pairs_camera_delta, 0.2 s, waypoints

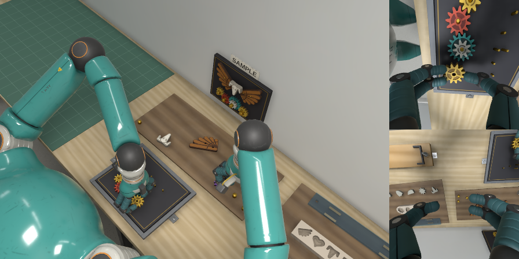R 106 161 926, -4 62 78, -71 -57 42, 50, tips 0 -34 131, 12 33 132, -12 33 132. L -171 215 1128, -5 62 78, 70 -54 47, 28, tips 0 25 130, 12 -20 130, -12 -20 131. Base. Camera 1074, 4 -61 -79

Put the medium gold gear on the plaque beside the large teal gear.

R: position x=+0 y=+0 z=+0 grip=+1 thumb thumb_x=+0 thumb_y=+0 thumb_z=+0 index index_x=+0 index_y=+0 index_z=+0 middle middle_x=+0 middle_y=+0 middle_z=+0 | L: position x=+0 y=+0 z=+1 rotation rx=-0.1 ry=+0.2 rz=-0.2 grip=-15 thumb thumb_x=+0 thumb_y=-6 thumb_z=-2 index index_x=+0 index_y=+5 index_z=-2 middle middle_x=+0 middle_y=+5 middle_z=-2 | base forward=+0 left=+0 turn_left=+0.0
